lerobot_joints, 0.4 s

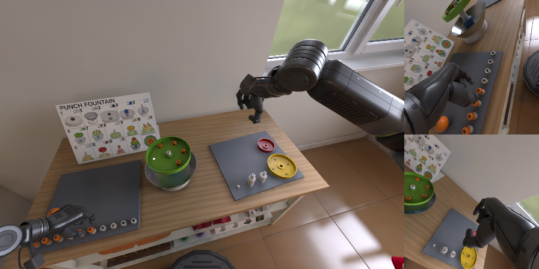R joints 80 45 -62 113 65 -85 43, 474 -138 1132, 0 0 -100, 94 34 0, 25, tips 16 19 106, 16 75 108, 6 44 75, -10 41 66, -21 39 59. L joints -49 47 28 115 76 -47 -40, 235 411 822, 0 0 -100, -86 51 0, 15, tips 15 -26 125, 15 -68 125, 7 -44 74, -10 -40 66, -22 -39 59. Torso joints 366. Base. Head 0 46. Camera 72 1 1460, 69 0 -72, 0 -100 0
{"right_j1.pos": 80.1, "right_j2.pos": 44.7, "right_j3.pos": -62.2, "right_j4.pos": 113.5, "right_j5.pos": 65.2, "right_j6.pos": -84.9, "right_j7.pos": 43.2, "right_grip.pos": 26, "right_thumb_x.pos": 16.5, "right_thumb_y.pos": 19.4, "right_thumb_z.pos": 106.1, "right_index_x.pos": 16.3, "right_index_y.pos": 74.7, "right_index_z.pos": 107.5, "right_middle_x.pos": 6.3, "right_middle_y.pos": 43.5, "right_middle_z.pos": 74.8, "right_ring_x.pos": -9.7, "right_ring_y.pos": 40.6, "right_ring_z.pos": 65.7, "right_little_x.pos": -21.4, "right_little_y.pos": 38.9, "right_little_z.pos": 59.4, "left_j1.pos": -49.0, "left_j2.pos": 47.3, "left_j3.pos": 27.6, "left_j4.pos": 115.5, "left_j5.pos": 76.2, "left_j6.pos": -46.6, "left_j7.pos": -40.1, "left_grip.pos": 15, "left_thumb_x.pos": 14.6, "left_thumb_y.pos": -26.0, "left_thumb_z.pos": 124.7, "left_index_x.pos": 15.0, "left_index_y.pos": -67.6, "left_index_z.pos": 125.3, "left_middle_x.pos": 6.6, "left_middle_y.pos": -43.5, "left_middle_z.pos": 74.0, "left_ring_x.pos": -10.1, "left_ring_y.pos": -40.2, "left_ring_z.pos": 66.0, "left_little_x.pos": -21.7, "left_little_y.pos": -38.6, "left_little_z.pos": 59.2, "t1.pos": 366.4, "forward.pos": 0.0, "left.pos": 0.0, "turn_left.pos": 0.0, "pan.pos": 0.0, "tilt.pos": 45.8}

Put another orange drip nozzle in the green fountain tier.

{"right_j1.pos": 80.1, "right_j2.pos": 44.7, "right_j3.pos": -62.1, "right_j4.pos": 113.5, "right_j5.pos": 65.2, "right_j6.pos": -84.9, "right_j7.pos": 43.2, "right_grip.pos": 26, "right_thumb_x.pos": 16.5, "right_thumb_y.pos": 19.4, "right_thumb_z.pos": 106.1, "right_index_x.pos": 16.1, "right_index_y.pos": 74.7, "right_index_z.pos": 107.6, "right_middle_x.pos": 6.3, "right_middle_y.pos": 43.2, "right_middle_z.pos": 74.7, "right_ring_x.pos": -9.7, "right_ring_y.pos": 40.6, "right_ring_z.pos": 65.5, "right_little_x.pos": -21.2, "right_little_y.pos": 38.9, "right_little_z.pos": 59.4, "left_j1.pos": -46.7, "left_j2.pos": 46.9, "left_j3.pos": 24.0, "left_j4.pos": 112.4, "left_j5.pos": 75.9, "left_j6.pos": -44.9, "left_j7.pos": -42.1, "left_grip.pos": 15, "left_thumb_x.pos": 14.8, "left_thumb_y.pos": -26.2, "left_thumb_z.pos": 124.3, "left_index_x.pos": 15.0, "left_index_y.pos": -67.4, "left_index_z.pos": 125.2, "left_middle_x.pos": 6.6, "left_middle_y.pos": -43.1, "left_middle_z.pos": 73.5, "left_ring_x.pos": -10.2, "left_ring_y.pos": -40.2, "left_ring_z.pos": 66.0, "left_little_x.pos": -21.4, "left_little_y.pos": -38.3, "left_little_z.pos": 59.4, "t1.pos": 366.4, "forward.pos": 0.0, "left.pos": 0.0, "turn_left.pos": 0.0, "pan.pos": 0.0, "tilt.pos": 45.8}
